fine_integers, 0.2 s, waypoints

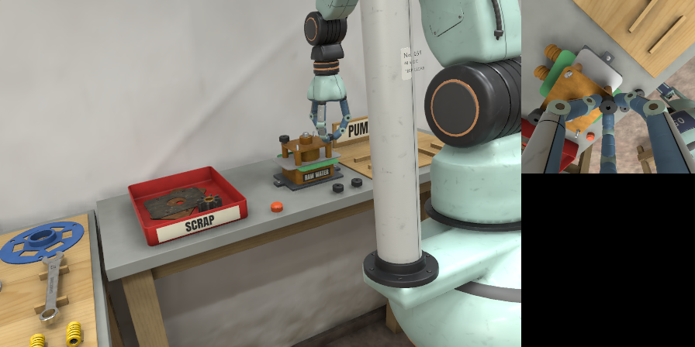R 385 0 110, -1 0 -100, -99 -17 1, 20, tips 0 -18 146, 16 8 146, -15 9 146. Base. Camera -411 515 408, 86 -35 -38, -41 -91 -9
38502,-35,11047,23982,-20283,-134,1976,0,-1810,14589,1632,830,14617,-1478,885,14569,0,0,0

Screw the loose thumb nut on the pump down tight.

38532,-17,11056,24332,-19859,-133,632,0,-1663,14490,1384,682,14469,-1279,737,14420,25,43,4
